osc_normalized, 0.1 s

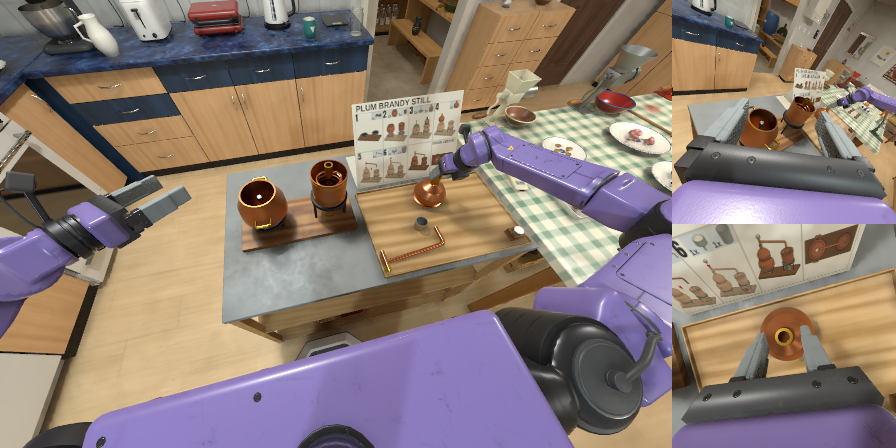R 565 -484 902, 44 -4 -90, -8 -100 1, 46. L 463 229 1129, 69 -69 -19, -65 -72 24, 94. Base. Camera 118 -16 1448, 52 -12 -84, -23 -97 0

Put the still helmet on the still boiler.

[0.005, -0.002, -0.012, 0.000, 0.000, 0.000, 0.02, 0.000, 0.000, 0.000, 0.000, 0.000, 0.000, -1.00, 0.000, 0.000, 0.000]
